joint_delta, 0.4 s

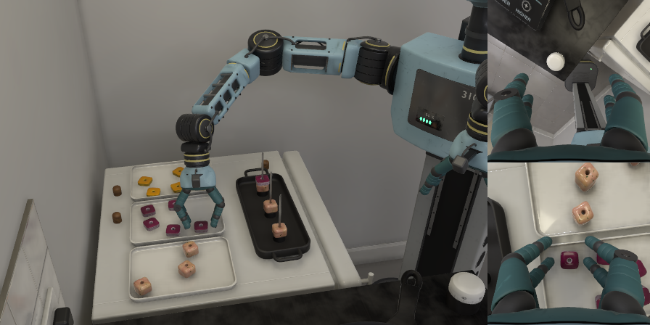R joints 98 61 -115 77 -65 54 -131, 579 -348 45, 27 31 -91, 74 -67 -1, 46, tips 19 -31 131, 19 31 131, -19 31 131, -19 -31 131. L joints 118 48 -89 109 -64 104 -25, 399 164 284, 0 0 -100, 0 -100 0, 112, tips 19 66 131, 19 -66 131, -19 -66 131, -19 66 131. Torso joints 683. Base. Camera 1164 384 837, -59 -59 -56, -70 71 -1

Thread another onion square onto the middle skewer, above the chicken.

R485497497496496480500501i500500500m500500500r500500500 B500500500
